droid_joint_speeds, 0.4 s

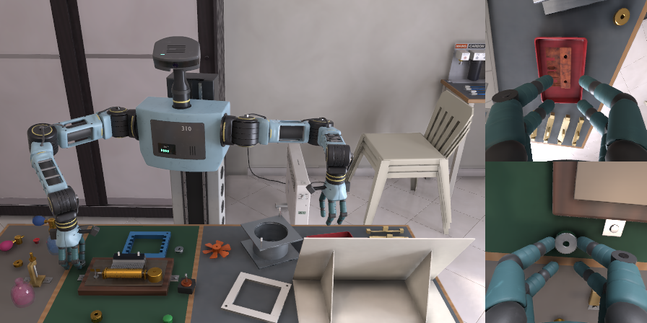R joints 94 46 -108 91 -88 75 -151, 513 -229 817, 0 0 -100, 97 26 0, 24, tips 18 -20 131, 19 20 131, -19 18 130, -19 -18 130. L joints 102 116 -92 111 88 -100 15, 275 551 920, 0 0 -100, -94 -35 0, 31, tips 19 23 131, 19 -24 131, -19 -23 131, -19 23 131. Torso joints 622. Base. Camera 1536 478 1733, -88 -15 -45, -17 99 0

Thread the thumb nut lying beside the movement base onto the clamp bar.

[0.21, 0.03, 0.13, 0.07, 0.14, 0.29, -0.24, 0.93, 0.000, 0.003, -0.001, 0.000, -0.004, -0.001, 0.000, -0.003, 0.000, 0.000, 0.003, 0.000, 0.00, 0.00, 0.00, 0.00, 0.00, 0.00, 0.00, 0.72, 0.000, 0.000, 0.000, 0.000, 0.000, 0.000, 0.000, 0.000, 0.000, 0.000, 0.000, 0.000, 0.000, 0.000, 0.000, 0.000]
